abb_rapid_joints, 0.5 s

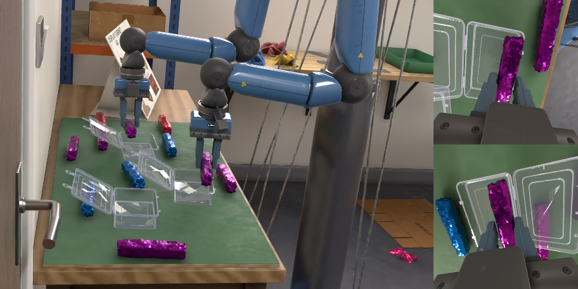R joints 3 -1 98 6 -96 -82, 433 -210 94, 2 10 -99, 98 -17 0, 28. L joints -16 -13 110 6 -96 -92, 334 119 93, -3 -10 -99, -95 32 0, 28. Torso joints 815. Base. Camera 937 1492 639, -39 -86 -32, -92 38 10
T_ROB_R: MoveAbsJ [2.9,-1.2,97.8,6.1,-95.9,-82.2], vmax, fine, tool0;
T_ROB_R: g_MoveTo 28.0;
T_ROB_L: MoveAbsJ [-16.1,-13.4,109.6,5.9,-96.4,-91.7], vmax, fine, tool0;
T_ROB_L: g_MoveTo 28.0;
Set_torso [815.2];
Set_base [0.0,0.0,0.0];

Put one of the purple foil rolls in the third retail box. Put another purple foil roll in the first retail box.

T_ROB_R: MoveAbsJ [2.7,-0.8,93.2,5.5,-91.6,-82.5], vmax, fine, tool0;
T_ROB_R: g_MoveTo 25.1;
T_ROB_L: MoveAbsJ [-16.3,-13.2,105.3,5.5,-92.4,-91.8], vmax, fine, tool0;
T_ROB_L: g_MoveTo 25.4;
